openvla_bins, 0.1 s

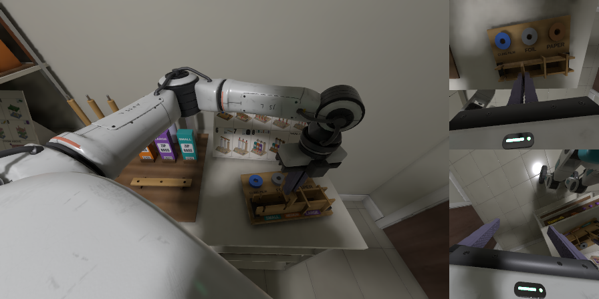R 474 204 98, 0 71 71, -83 -40 39, 128. L 187 114 433, 0 71 71, 99 -8 8, 5. Base. Head 34 45. Camera 525, 0 -71 -71

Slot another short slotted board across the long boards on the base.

128 128 128 128 128 128 255 128 130 130 128 128 128 0 128 128 128 128 128
